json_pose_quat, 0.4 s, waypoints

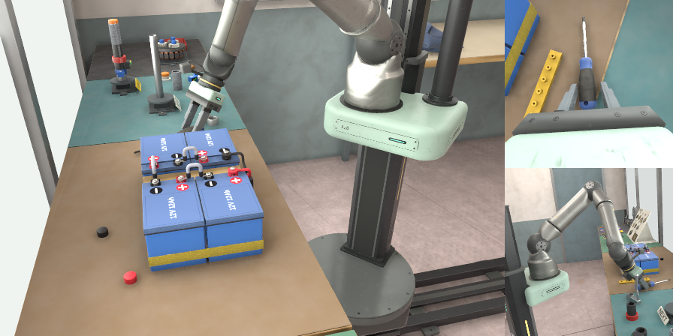R 338 -385 806, 50 -16 -85, -31 -95 0, 44. Camera 1133 392 1312, -70 -51 -50, -58 81 -1
{"arm": {"position": [0.338, -0.385, 0.806], "rotation": [0.042, 0.949, -0.153, 0.271], "gripper": 0.044}}

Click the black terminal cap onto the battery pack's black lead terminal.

{"arm": {"position": [0.369, -0.376, 0.866], "rotation": [0.063, 0.915, -0.284, 0.279]}}
